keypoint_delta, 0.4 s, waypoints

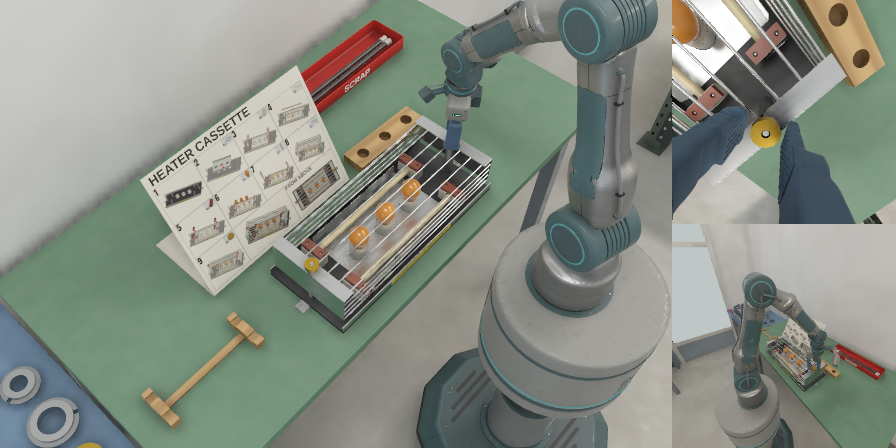R 241 1215 1120, 2 99 12, 18 -12 98, 38. Base. Camera 1347, -1 82 58, 100 2 0

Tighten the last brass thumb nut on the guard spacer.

R498500498524500509423499479 B500500500
